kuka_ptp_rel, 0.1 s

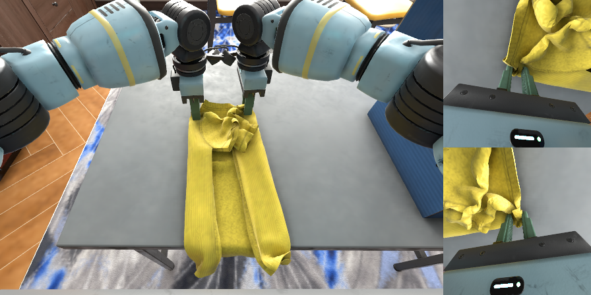R joints 121 8 -92 55 91 -89 -48, 634 -68 16, -6 -1 -100, 99 9 -6, 20. L joints 119 11 -87 62 87 -91 -34, 616 65 16, -5 0 -100, -100 -8 5, 20. Torso joints 304. Base. Head 0 54. Camera 218 0 415, 58 0 -81, 0 -100 0

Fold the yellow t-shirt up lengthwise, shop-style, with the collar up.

R: PTP_REL {A1 0.01, A2 0.34, A3 0.02, A4 0.60, A5 -0.03, A6 0.01, A7 0.27}
R: GRIP(12.8)
L: PTP_REL {A1 -0.01, A2 0.15, A3 0.03, A4 0.45, A5 -0.03, A6 0.00, A7 0.33}
L: GRIP(12.8)
